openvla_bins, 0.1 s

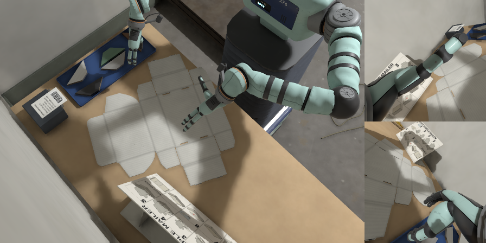R -176 -260 1517, -1 45 89, -31 85 -43, 69, tips 13 -1 104, 18 79 105, 3 81 105. L 74 -24 1275, -4 33 94, 81 -54 22, 81, tips 102 -1 27, 23 -120 81, 3 -129 86. Base. Camera 2194, 1 -40 -92

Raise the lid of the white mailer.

130 131 133 125 119 110 191 128 130 128 128 127 128 128 127 128 129 144 138 132 130 136 255 128 128 128 128 128 128 128 128 128 128 128 128
